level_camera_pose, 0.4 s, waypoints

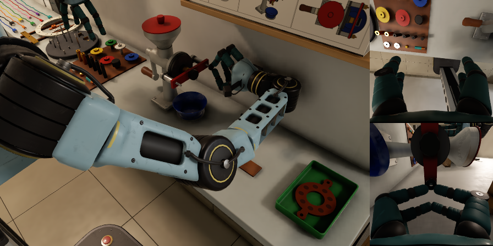R 48 445 706, -69 0 73, 0 -100 0, 7, tips 19 -12 108, 19 12 108, -19 6 108, -19 -6 108. L -334 373 832, 0 100 0, 76 0 -65, 112, tips 19 66 131, 19 -66 131, -19 -66 131, -19 66 131. Base. Camera 595, -6 69 72, 100 8 0
R512611426431500573500400500007t500500500i500500500m500500500r500500500 L417593458500600500576500435112t500500500i500500500m500500500r500500500 B500500500

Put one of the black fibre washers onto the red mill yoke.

R511611427431501572500400500000t500504497i500495497m500495496r500505496
